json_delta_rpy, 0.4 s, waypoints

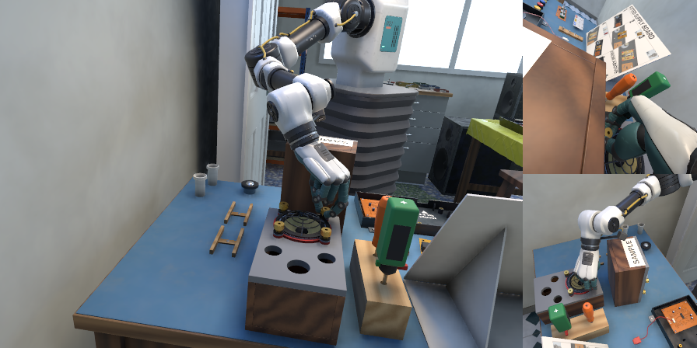R 423 -570 136, 0 0 -100, 95 31 0, 7, tips 15 35 124, 24 58 125, 5 57 124, -10 43 56, -22 42 51. Base. Camera 879 -1057 456, -76 54 -36, 55 83 7

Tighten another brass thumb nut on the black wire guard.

{"arm": {"position": {"x": 0.1, "y": 0.2, "z": 0.5}, "rotation": {"roll": 0.1, "pitch": 0.0, "yaw": -4.0}, "grip": 0.00, "thumb": {"thumb_x": 4.8, "thumb_y": 20.3, "thumb_z": -7.5}, "index": {"index_x": -2.1, "index_y": -12.1, "index_z": -4.0}, "middle": {"middle_x": 0.3, "middle_y": -8.4, "middle_z": -3.4}, "ring": {"ring_x": -0.1, "ring_y": 0.3, "ring_z": -0.2}, "little": {"little_x": 0.5, "little_y": -0.4, "little_z": 0.5}}}
